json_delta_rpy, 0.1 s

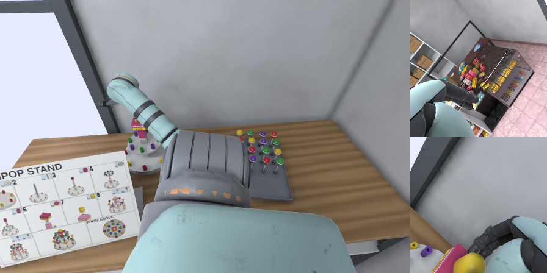R 317 -680 235, 3 -1 -100, 16 -99 1, 22, tips 11 22 104, 20 56 105, 5 58 105. L 415 292 606, 0 0 -100, -100 0 0, 81, tips 13 10 103, 18 -89 104, 3 -90 105. Base. Head -85 44. Camera 0 -83 718, 6 -72 -69, -100 -9 0

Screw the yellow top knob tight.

{"right": {"position": {"x": 0.6, "y": -0.1, "z": -0.2}, "grip": 0.09, "thumb": {"thumb_x": -0.7, "thumb_y": -5.0, "thumb_z": 2.2}, "index": {"index_x": 0.3, "index_y": 1.7, "index_z": 0.9}, "middle": {"middle_x": 0.2, "middle_y": 2.0, "middle_z": 0.9}}, "left": {"position": {"x": 0.4, "y": 0.1, "z": -0.1}}}
